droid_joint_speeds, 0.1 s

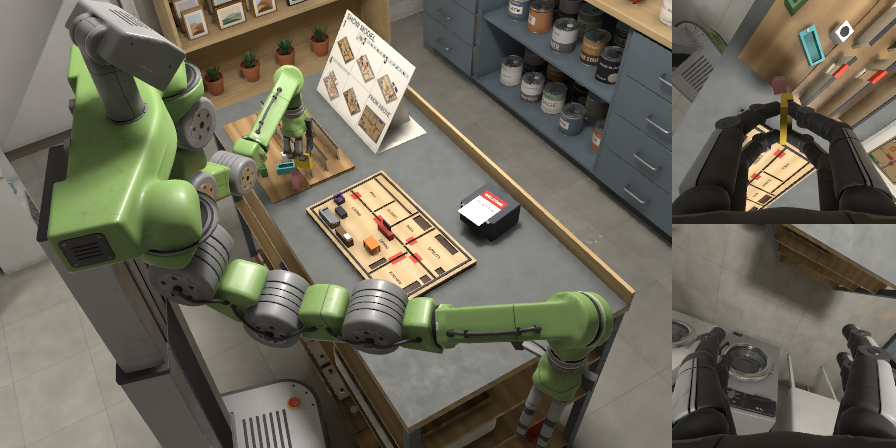R joints 26 53 32 25 125 142 58, 624 -465 298, 0 0 -100, 76 64 0, 126, tips 18 -74 147, 18 74 147, -18 74 147, -18 -74 147. L joints 51 -17 67 60 55 -142 -119, 336 509 139, -1 0 -100, 56 83 0, 2, tips 18 9 146, 18 -10 146, -18 -10 146, -18 9 146. Torso joints 797. Base. Camera 244 -926 1353, 8 68 -73, 97 -21 -10

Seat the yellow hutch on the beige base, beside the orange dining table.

[0.01, -0.02, 0.03, 0.00, -0.01, 0.01, -0.02, 0.00, 0.000, 0.000, 0.000, 0.000, 0.000, 0.000, 0.000, 0.000, 0.000, 0.000, 0.000, 0.000, -0.67, -0.06, 0.23, -0.26, -0.17, 0.22, 1.25, 1.00, 0.000, 0.000, 0.000, 0.000, 0.000, 0.000, 0.000, 0.000, 0.000, 0.000, 0.000, 0.000, 0.000, 0.000, 0.000, 0.00]
